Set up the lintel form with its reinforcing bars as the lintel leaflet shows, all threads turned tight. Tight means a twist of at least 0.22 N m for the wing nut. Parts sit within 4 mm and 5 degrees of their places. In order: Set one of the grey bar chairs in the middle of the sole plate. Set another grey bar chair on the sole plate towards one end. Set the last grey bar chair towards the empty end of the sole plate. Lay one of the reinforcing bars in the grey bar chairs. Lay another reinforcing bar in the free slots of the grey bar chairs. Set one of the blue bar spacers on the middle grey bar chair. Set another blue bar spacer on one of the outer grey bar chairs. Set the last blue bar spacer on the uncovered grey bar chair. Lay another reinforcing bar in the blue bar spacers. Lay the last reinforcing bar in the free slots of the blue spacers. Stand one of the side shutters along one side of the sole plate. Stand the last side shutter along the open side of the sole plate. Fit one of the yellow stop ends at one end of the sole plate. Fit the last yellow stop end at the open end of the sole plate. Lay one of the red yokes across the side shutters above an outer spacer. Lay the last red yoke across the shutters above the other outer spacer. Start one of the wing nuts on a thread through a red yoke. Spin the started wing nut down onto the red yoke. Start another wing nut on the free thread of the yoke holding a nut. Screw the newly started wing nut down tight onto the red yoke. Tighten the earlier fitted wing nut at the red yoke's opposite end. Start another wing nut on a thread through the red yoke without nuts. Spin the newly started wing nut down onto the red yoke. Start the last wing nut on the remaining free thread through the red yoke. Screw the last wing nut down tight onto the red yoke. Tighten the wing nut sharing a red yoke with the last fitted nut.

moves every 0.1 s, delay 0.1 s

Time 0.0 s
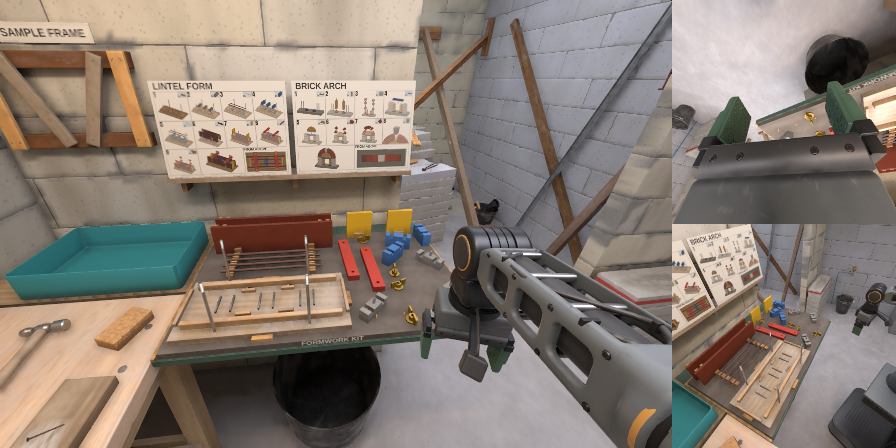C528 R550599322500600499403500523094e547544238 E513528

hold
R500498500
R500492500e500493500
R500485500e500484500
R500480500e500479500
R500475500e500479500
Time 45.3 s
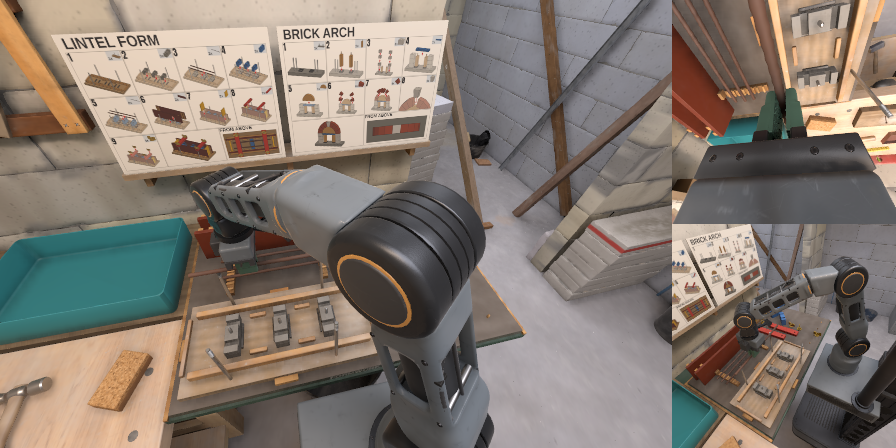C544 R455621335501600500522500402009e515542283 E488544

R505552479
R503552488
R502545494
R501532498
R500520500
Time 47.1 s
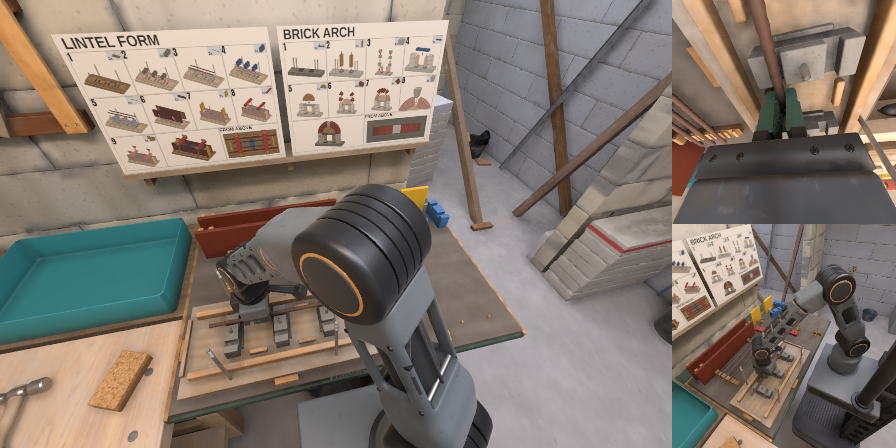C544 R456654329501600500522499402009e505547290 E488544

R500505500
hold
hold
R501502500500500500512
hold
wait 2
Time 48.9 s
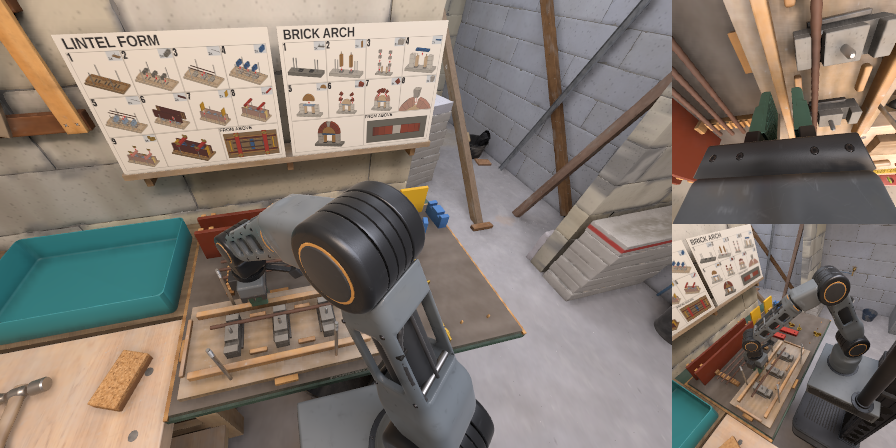C544 R453647345501600500522499402021e503550296 E488544

R488498551
R490500544
R492503536
R495506523
R498507511
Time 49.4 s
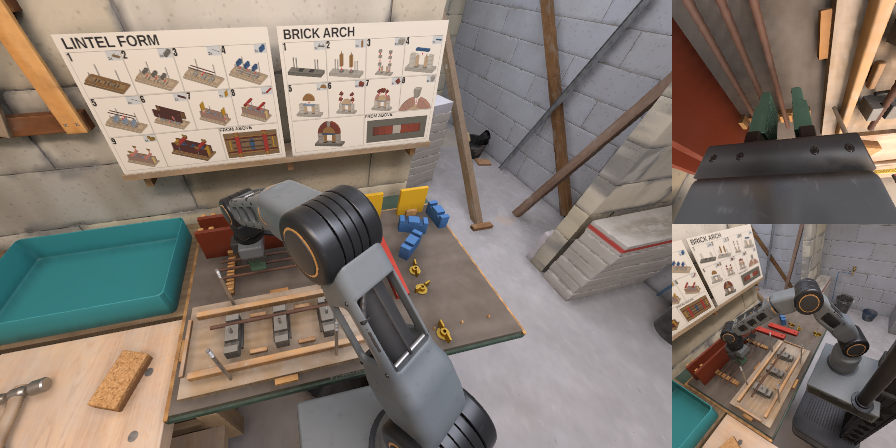C544 R448648366501600499522499402021e497561308 E488544

R499505504
hold
R500500500
hold
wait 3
R500508500500501500500
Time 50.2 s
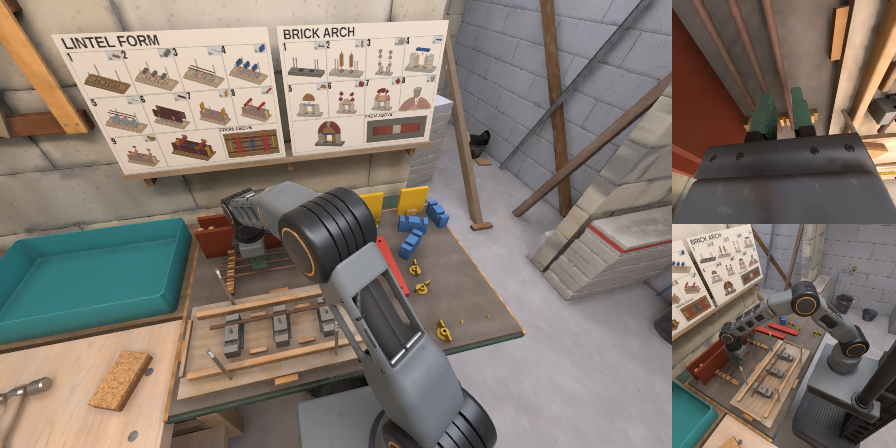C544 R448650367501600500522500402021e497562309 E488544

R501516500
R501521500
R501522500
R500519500
R500513500
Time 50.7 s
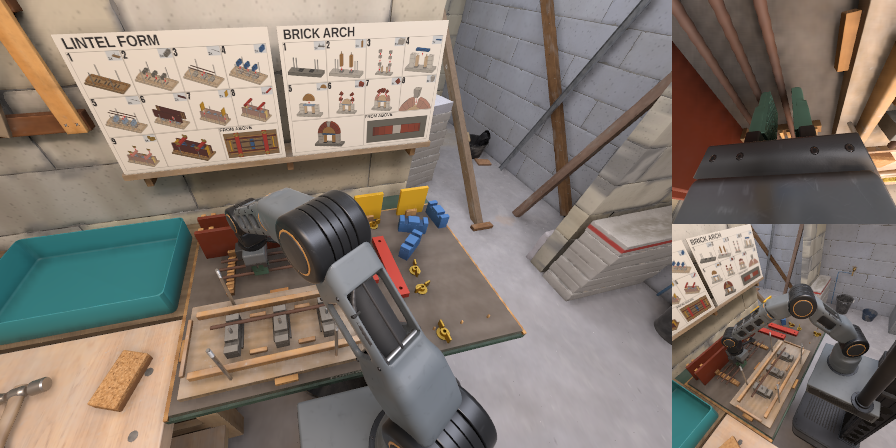C544 R448659367501600500521499402021e495565312 E488544

R500506500
hold
hold
R500500500500500500479
hold
hold
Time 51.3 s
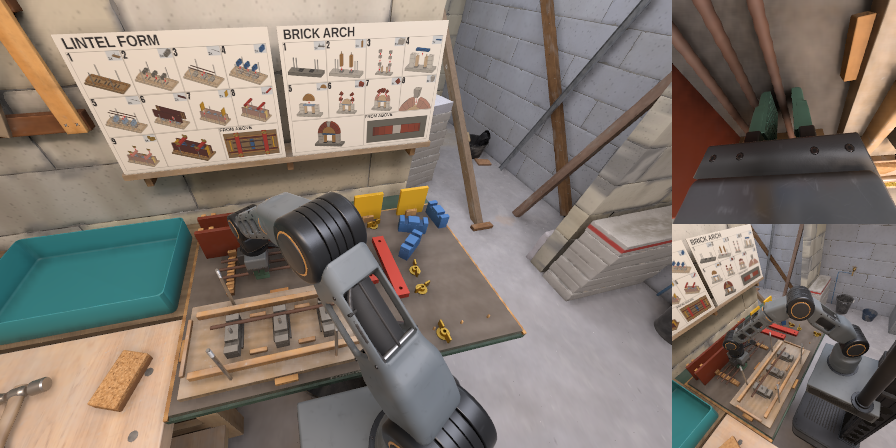C544 R448661367501600500521500402021e494566312 E488544

hold
hold
hold
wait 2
R500490500
R500478500
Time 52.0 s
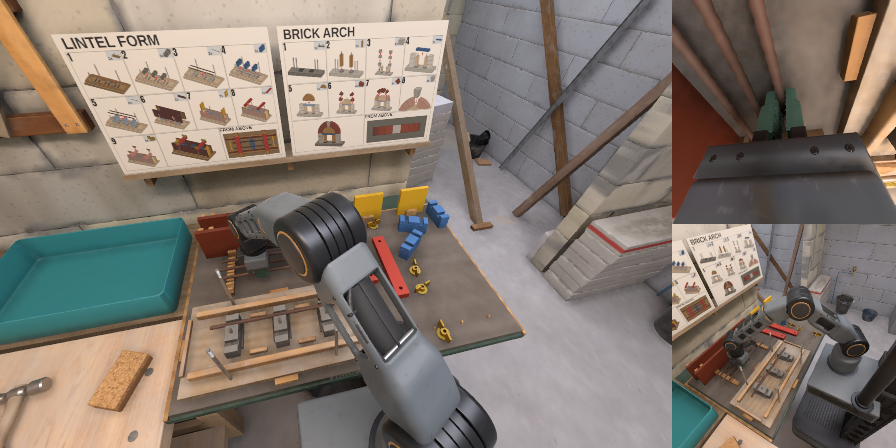C544 R448661367501600500521499402009e494566312 E488544

R500461499
R501449497
R501442494
R502441490
R503447483
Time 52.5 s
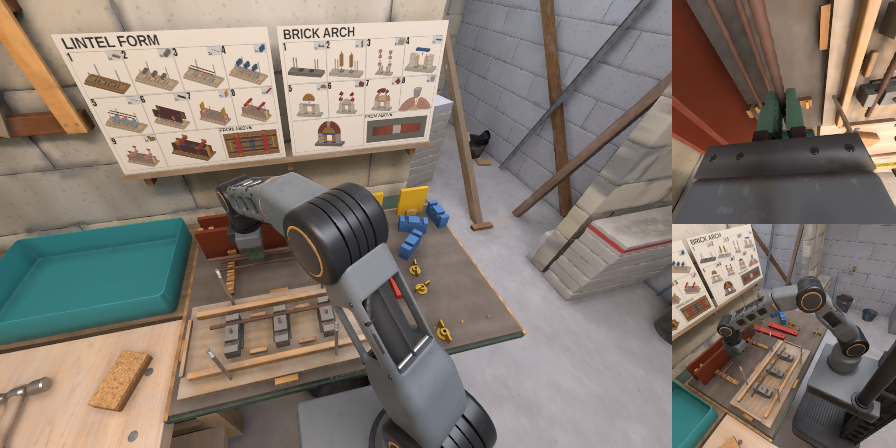C544 R449634364500600500521500402009e501555304 E488544

R504453477
R506467470
R508480465
R509495459
R510507453
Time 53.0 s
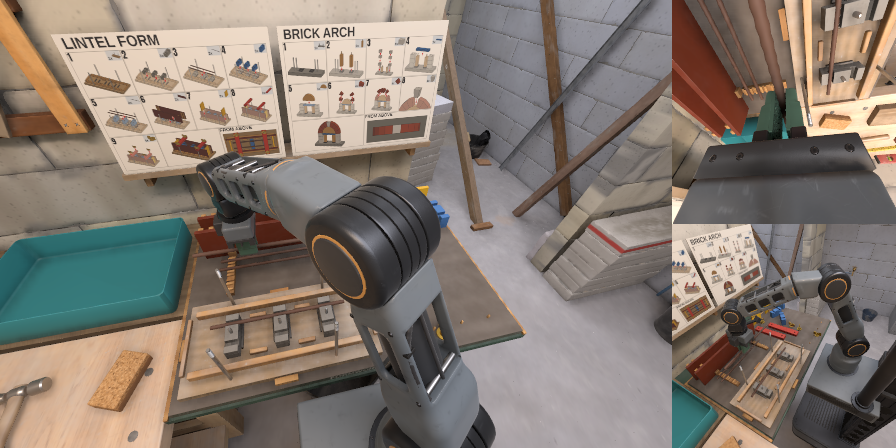C544 R452618350500600500521500402009e508547293 E488544

R510519449
R511528449
R511536453
R509540460
R506541471
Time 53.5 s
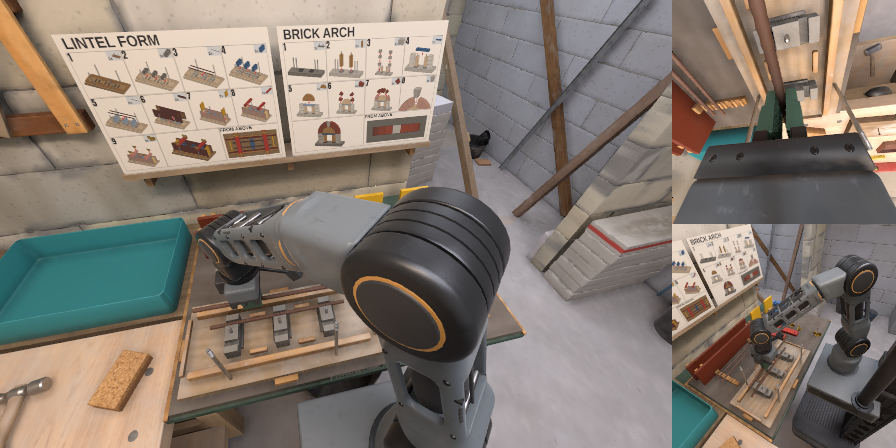C544 R457635321500600500521500402009e516541280 E488544

R504538483
R502529493
R501518498
R501508499
hold
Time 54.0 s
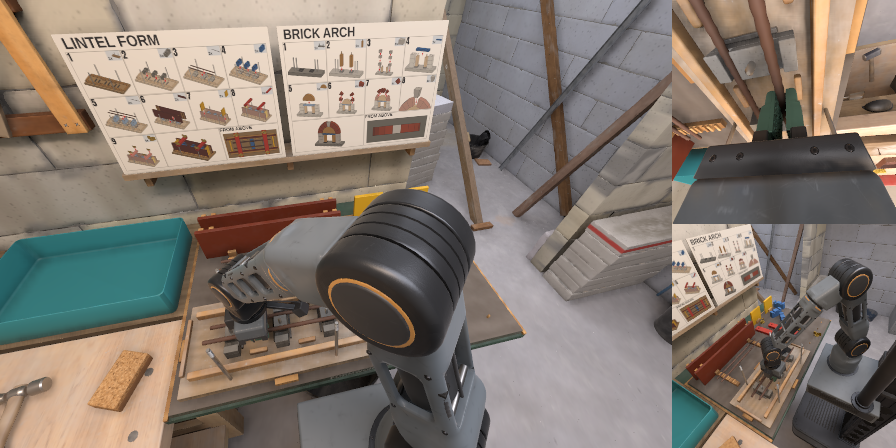C544 R459649317501600500521500402009e511542282 E488544

hold
hold
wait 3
R500505501500499500500
R501511502
R501511502500499499500
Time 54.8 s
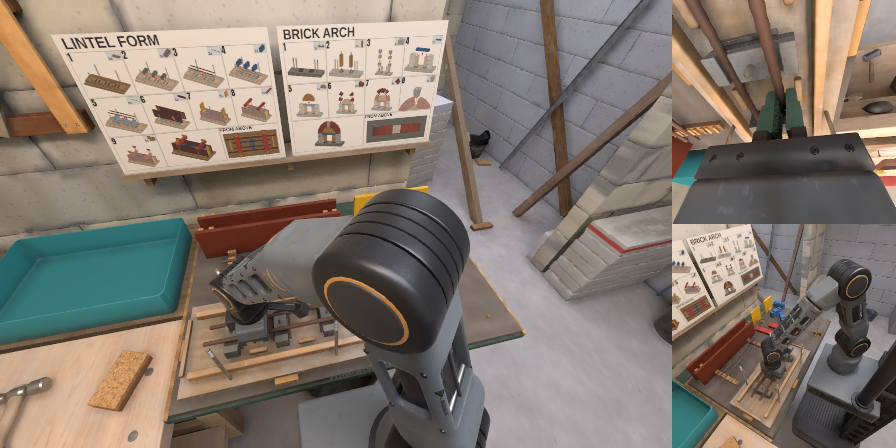C544 R458651317500600500522500402009e510543282 E488544

R501509500
R501509500
R500509500
R500505501
hold
